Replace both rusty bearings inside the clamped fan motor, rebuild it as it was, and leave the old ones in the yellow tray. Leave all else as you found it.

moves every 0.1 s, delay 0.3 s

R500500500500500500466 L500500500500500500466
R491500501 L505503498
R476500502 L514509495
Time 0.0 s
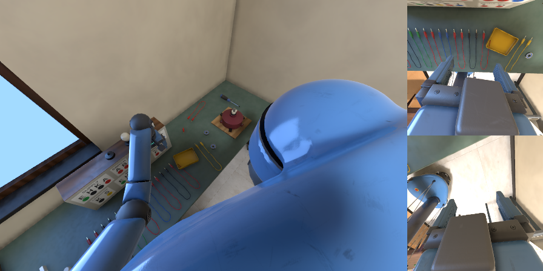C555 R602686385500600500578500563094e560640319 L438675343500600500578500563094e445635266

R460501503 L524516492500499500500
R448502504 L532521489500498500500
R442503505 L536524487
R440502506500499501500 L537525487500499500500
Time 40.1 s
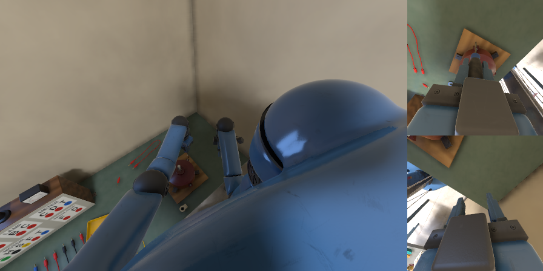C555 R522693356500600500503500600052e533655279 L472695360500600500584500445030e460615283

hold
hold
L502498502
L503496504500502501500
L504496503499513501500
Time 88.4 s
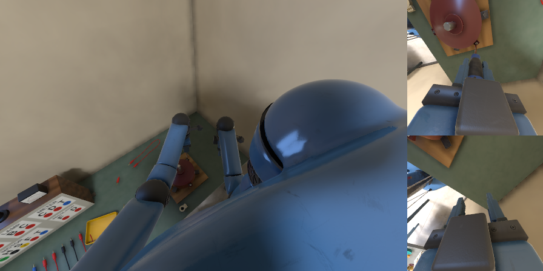C555 R522692355500600500503500600052e533655279 L474688357499600500483500598029e461622278

L497500499499559500500
L497500499500559500500
L497499500500559500500
L497499500499559500500
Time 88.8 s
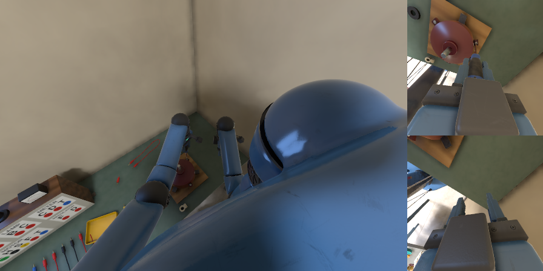C555 R522692356500600500503500600052e533655280 L473688356499600500565501576029e460623277

L497499502499559500500
L497500502500560500500
L498499503500560499500
L499499503500559500500
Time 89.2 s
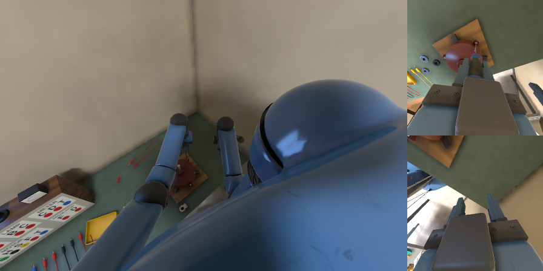C555 R522692356500600500503500600052e533655280 L471688356499600500600501497029e460624277

L500500503500556500500
L500504501500540500500
L500506501500522500500
L500505500500509500500
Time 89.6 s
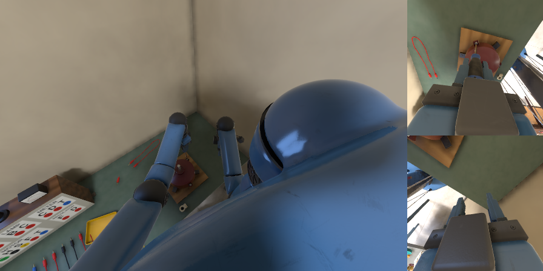C555 R522692355500600500503500600052e533655279 L471688357500600500560500420029e459622278

hold
hold
L500501498500475500500
L500501497500450500500
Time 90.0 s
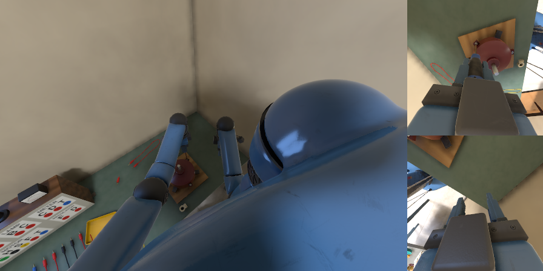C555 R522692356500600500503500600052e533655280 L471689358499600500523500403029e459621279

L501501496500441500500
L502501496501440500500
L502501497500440500500
L502501498500440500500
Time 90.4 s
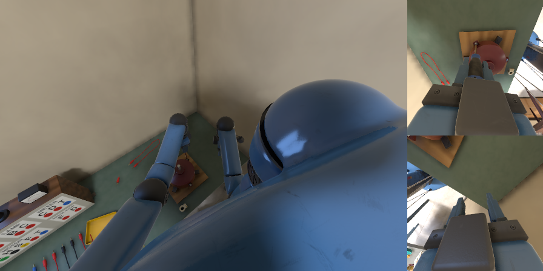C555 R522692356500600500503500600052e533655280 L471689357499600500556500417029e459622279

L503501498500441500500
L504501499500441500500
L504501499500440500500
L503501500500440499500
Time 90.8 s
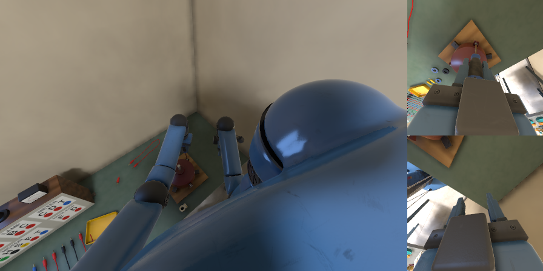C555 R522692356500600500503500600052e533655280 L471689356499600500600501493029e460623278

L503501501500441499500
L503501501500441500500
L503501502500441500500
L502500502500445499500
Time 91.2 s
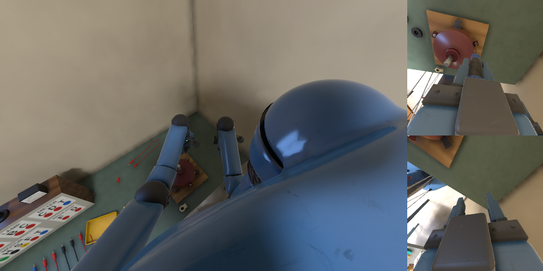C555 R522692356500600500503500600052e533655280 L473689356499600500568501574029e460623278

L502497501500465499500
L501494500500491499500
L500494498500523500500
L499497497500548500500
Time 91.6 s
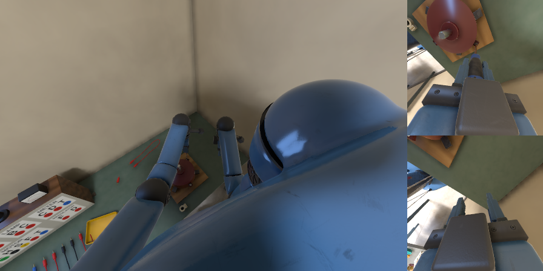C555 R522692356500600500503500600052e533655280 L473689357499600500487500599029e461621279

L499499497500558500500
L498499498500559500500
L497499498499559500500
L497499499499559500500
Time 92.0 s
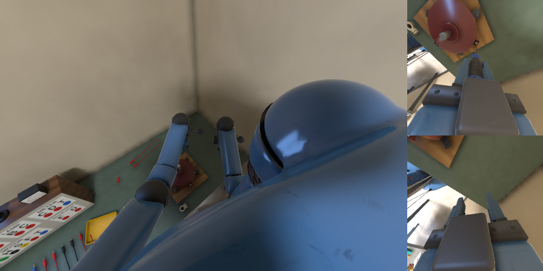C555 R522692356500600500503500600052e533655279 L474688356500600500513500599029e461623278

L497499500500559500500
L497500500500559500500
L497500500500559500500
L497499501500560500500
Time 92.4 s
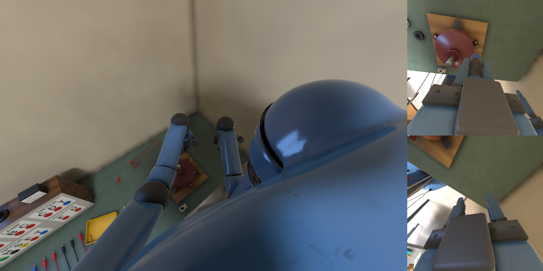C555 R522692356500600500503500600052e533655279 L472687356500600500586501552029e460623277

L497499502500560500500
L498500503499559500500
L499500503499559500500
L500499503500556500500
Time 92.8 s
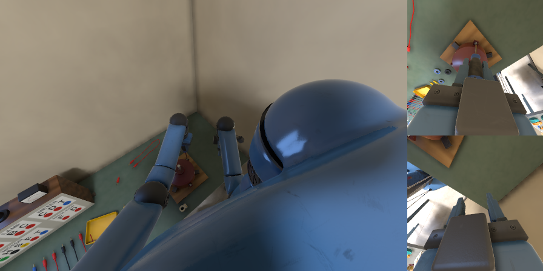C555 R522692356500600500503500600052e533655280 L471688356500600500594500465029e460624277

L500503502501540500500
L500506500500522500500
L500505499500509500500
hold
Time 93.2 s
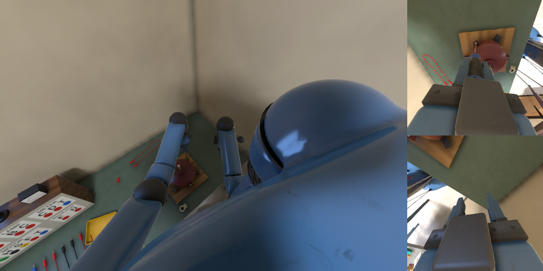C555 R522692355500600500503500600052e533655279 L471688357500600499533500406029e459622279

L500501500500500500500
hold
hold
L500501498500475500500
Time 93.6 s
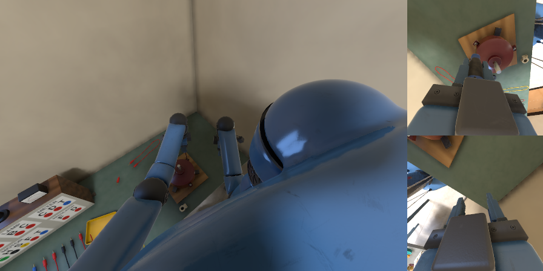C555 R522692356500600500503500600052e533655280 L471689358499600500513500401029e460621279

L500501497500450500500
L501501496500441500500
L501501497500440500500
L502501497500440500500
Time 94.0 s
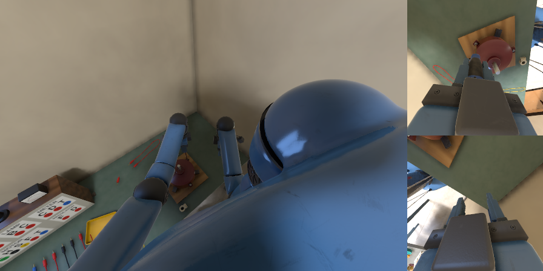C555 R522692356500600500503500600052e533655279 L471689357499600500528500404029e459621279

L502501497500441500500
L503501498500440500500
L503501498500440500500
L503501499500440500500
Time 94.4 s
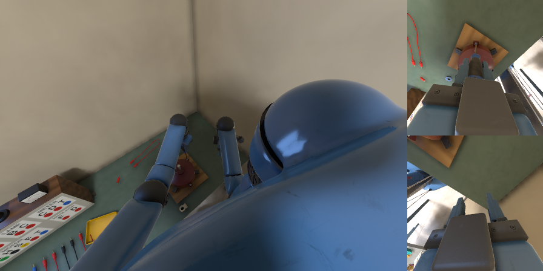C555 R522692356500600500503500600052e533655280 L471689356499600500592501461029e460623278

L503501500500440499500
L503501500500440500500
L504501501500441500500
L503501502500441500500
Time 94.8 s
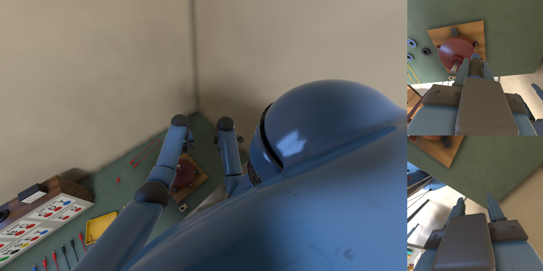C555 R522692356500600500503500600052e533655280 L472689356499600500588501548029e460623277

L502500502500445499500
L501497501500465499500
L501494500500491499500
L500494498500523500500
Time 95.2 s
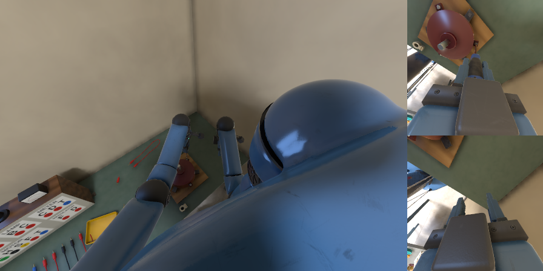C555 R522692356500600500503500600052e533655280 L473689357499600500518500598029e461622279

L499497497500548500500
L499498497500557500500
L498499498499558500500
L497500499499559500500
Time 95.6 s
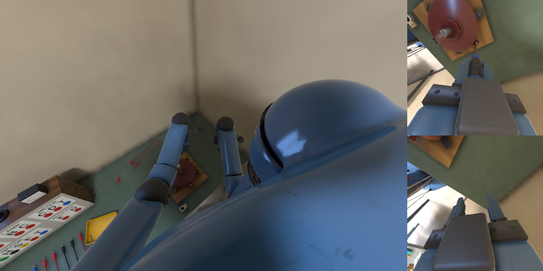C555 R522692355500600500503500600052e533655279 L473688356499600500502500600029e461622278

L497499499500560500500
L497499499500559500500
L497500500499559500500
L497499501500560500500
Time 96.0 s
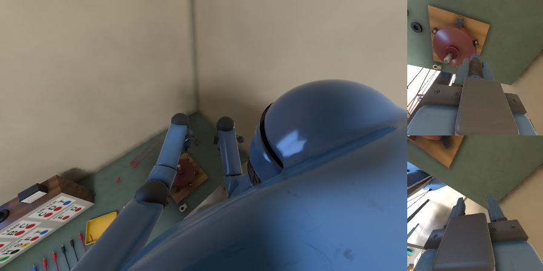C555 R522692356500600500503500600052e533655280 L473687356499600500578501562029e460623277

L497499502500559500500
L498500502500559500500
L498500503499559500500
L499500503499559500500
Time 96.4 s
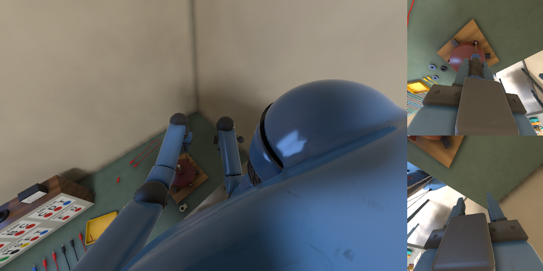C555 R522692356500600500503500600052e533655280 L471687356499600500597500477029e460624277

L500499503500556500500
L500503502501540500500
L500506501500522500500
L500505500500510500500
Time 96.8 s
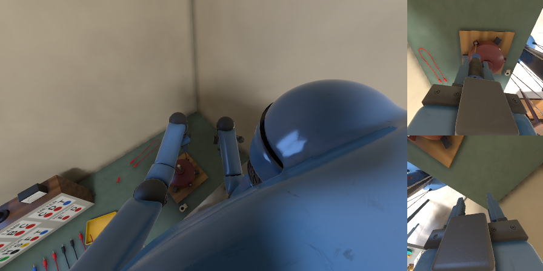C555 R522692356500600500503500600052e533655279 L471688357499600499543500410029e460622279

L500503499
hold
hold
L500499499
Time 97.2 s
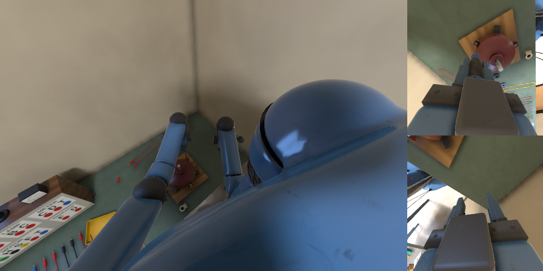C555 R522692356500600500503500600052e533655280 L471689358499600500503500400030e460621280

L500497499
L500499500
L500503500
L500503499
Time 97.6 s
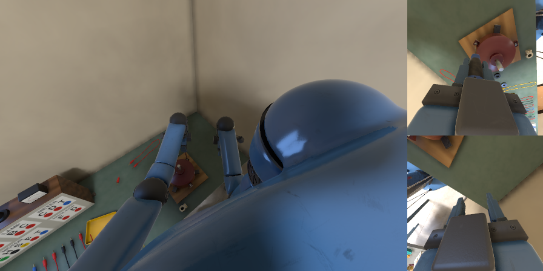C555 R522692356500600500503500600052e533655280 L471689358499600500502500400029e460622279

hold
hold
hold
L500499500
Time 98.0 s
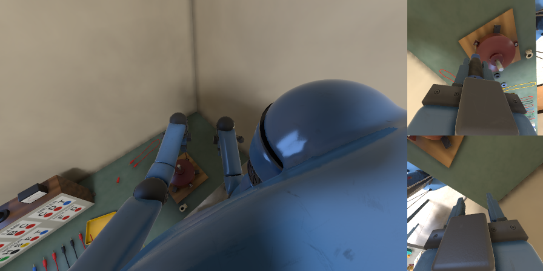C555 R522692356500600500503500600052e533655280 L471689358499600500503500400029e460621279

L500497499
L500499499
L500503499
L501503500
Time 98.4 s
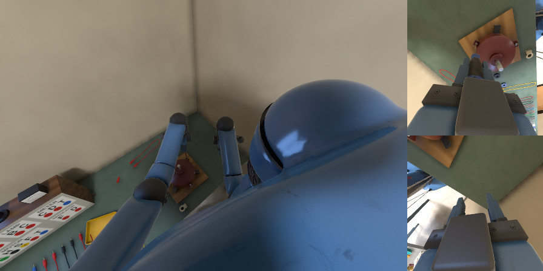C555 R522692356500600500503500600052e533655280 L471689358499600500503500400029e460622279

hold
L500503500
hold
L500502500
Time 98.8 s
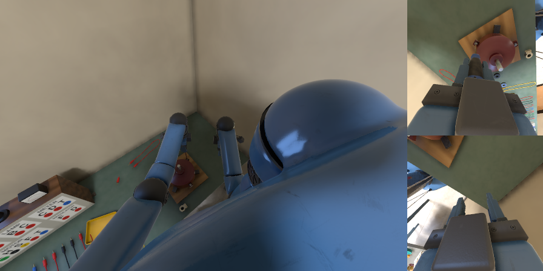C555 R522692356500600500503500600052e533655280 L471689358499600500503500400029e460621279

L500499500
L500497500
L500499500
L500503499
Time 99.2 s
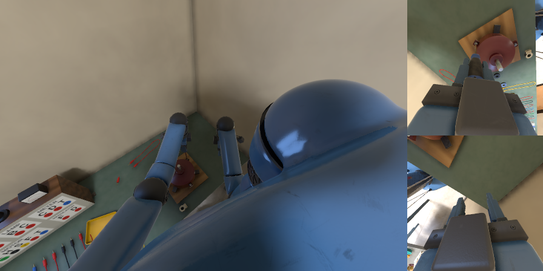C555 R522692356500600500503500600052e533655280 L471689358499600500503500400029e460621279

L500503499
L500501500
hold
hold
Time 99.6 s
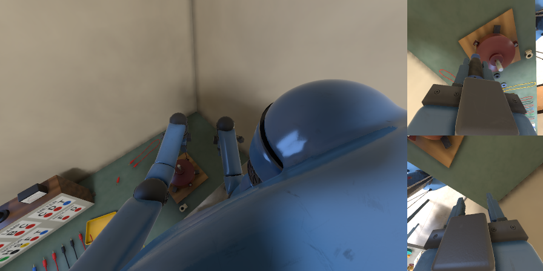C555 R522692355500600500503500600052e533655279 L471689357499600500503500400029e460622279

L500501499500476500500
L500501497500452500500
L501501496500443500500
L501501496500442500500
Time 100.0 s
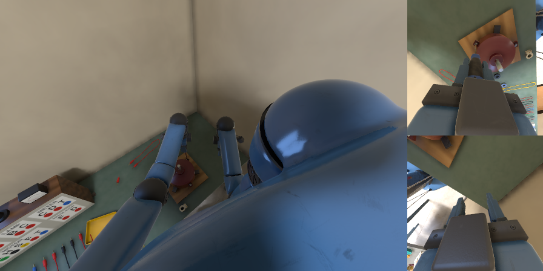C555 R522692356500600500503500600052e533655280 L471689358499600500503500400029e460621279

L502500497500442500500
L502500497500442499500
L503500498500442499500
L503500498500443499500
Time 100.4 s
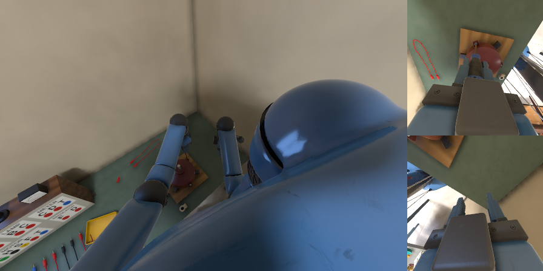C555 R522692356500600500503500600052e533655280 L471689357499600500573501432029e460623278

L504500499500443500500
L504500499500442499500
L504500500500443499500
L503500501500443499500
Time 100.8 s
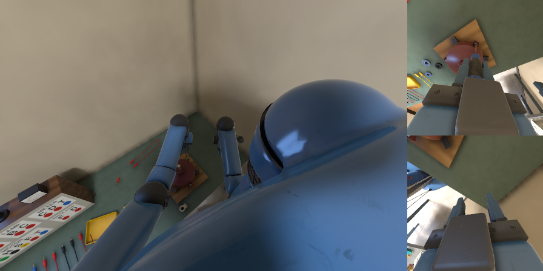C555 R522692356500600500503500600052e533655279 L472689356499600500599501512029e460624277

L503500502500442499500
L502500502500442499500
L502500502500443499500
L501500502500443499500
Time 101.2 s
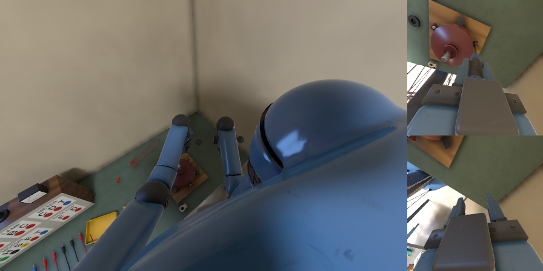C555 R522692356500600500503500600052e533655280 L473689356498600500555501584029e461623277

L501500502500442499500
L500500502500442499500
L500500502501442499500
L499500502501447499500
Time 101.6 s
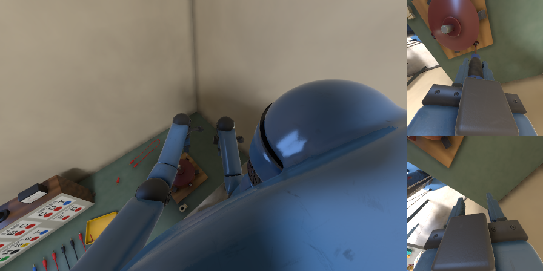C555 R522692356500600500503500600052e533655279 L474689357499600500471500596029e461621279

L499500502500467499500
L500500501500488499500
hold
hold
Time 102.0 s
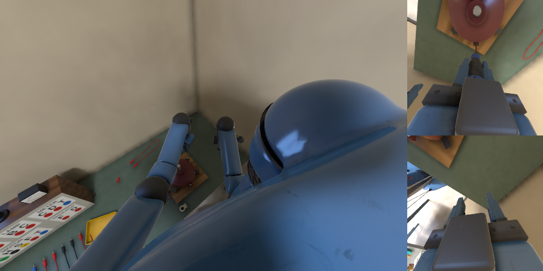C555 R522692356500600500503500600052e533655280 L473689358499600500409499542029e461620280

L501496500500502499500
L501491500500504499500
L500484499500506499500
L497480497500510500500
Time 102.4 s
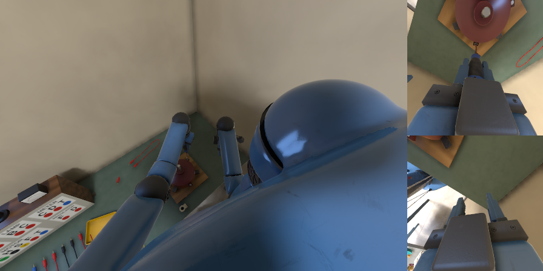C555 R522692356500600500503500600052e533655279 L473689358499600500405499532029e461620280

L491485492500526500500
L486494488500542500500
L483498486500549500500
L482497486499551500500
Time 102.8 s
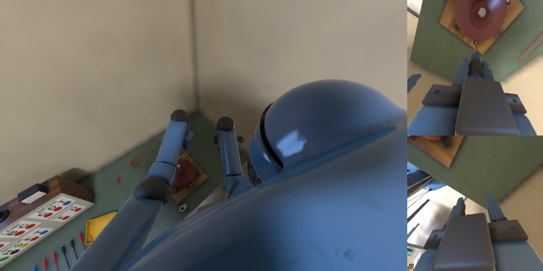C555 R522692355500600500503500600052e533655279 L473683358500600500409500541029e460621279

L483498486499551500500
L484498486500551500500
L484498486500552500500
L484498486500552500500
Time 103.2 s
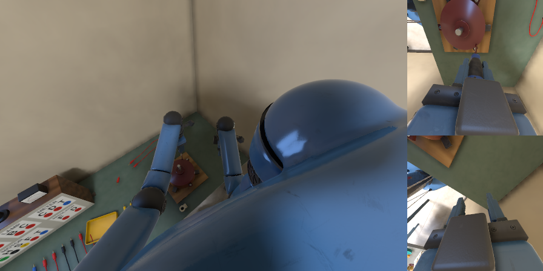C555 R522692356500600500503500600052e533655280 L466681352500600500457500590029e457628273

L483498486500551500500
L483499486499551501500
L484500487499551501500
L484502486499551500500
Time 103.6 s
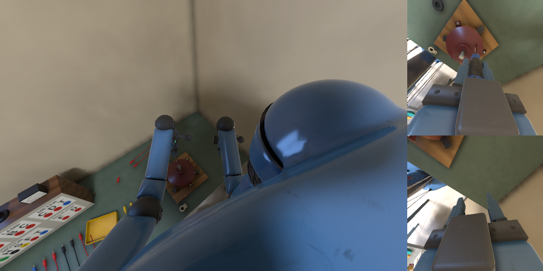C555 R522692356500600500503500600052e533655279 L459680346500600500533500595029e453634267

L484502486500552500500
L483501486500552500500
L483501486499551500500
L484502486500551500500
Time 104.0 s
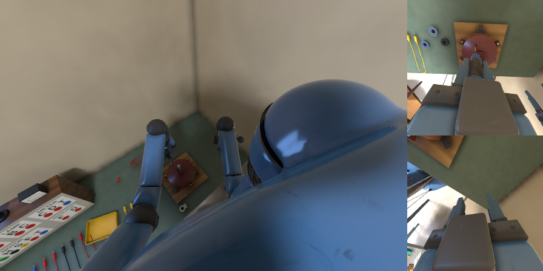C555 R522692356500600500503500600052e533655279 L452680340500600500589500545029e450638262

L484502486500551500500
L485503487500547500500
L490508492500532500500
L495512496500517500500
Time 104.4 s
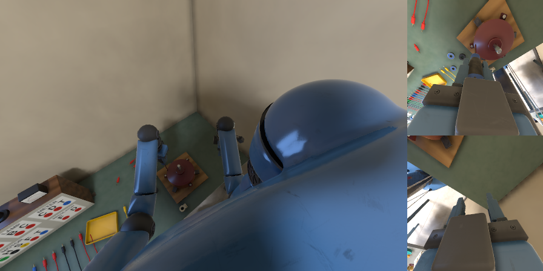C555 R522692356500600500503500600052e533655280 L444681334500600500595500469029e447642256

L498509498499507501500
hold
hold
hold
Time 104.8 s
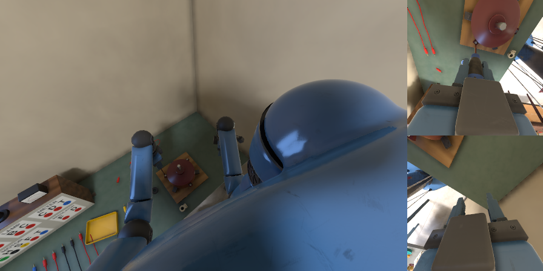C555 R522692356500600500503500600052e533655280 L440685330500600500568500427029e446644253

L502503501501499499500
L504506502
L503507501
L501507501
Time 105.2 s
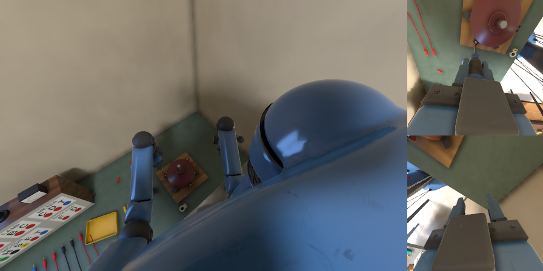C555 R522692355500600500503500600052e533655279 L439686330499600499567500426029e446644252

L500507500
L500506499
L500505499
hold
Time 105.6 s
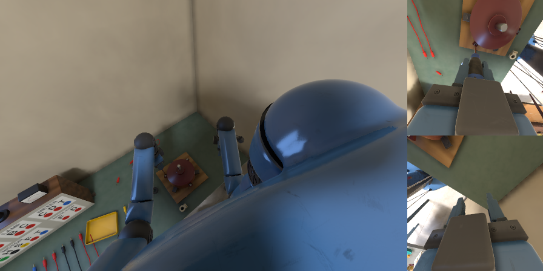C555 R522692356500600500503500600052e533655279 L441689331500600500568500426029e446644252

hold
hold
L500500500
L500496500
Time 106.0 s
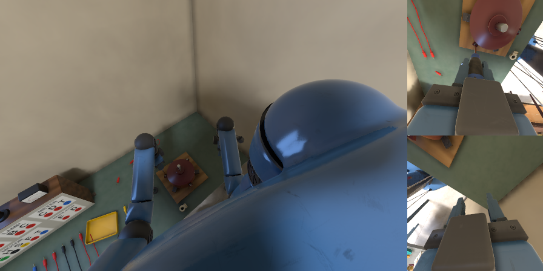C555 R522692356500600500503500600052e532655280 L440689331500600501568500426029e446644253

L500492500
L500489499
hold
L500497500
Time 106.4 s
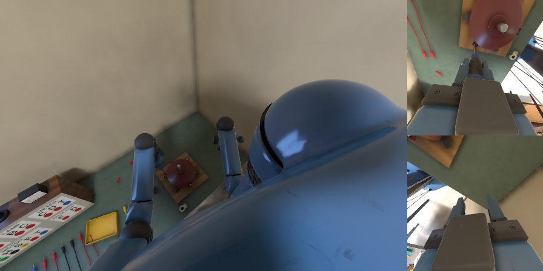C555 R522692355500600500503500600052e533655279 L441689330500600500568500426029e446644252

hold
hold
L500501500500507500500
L500502500500513500500
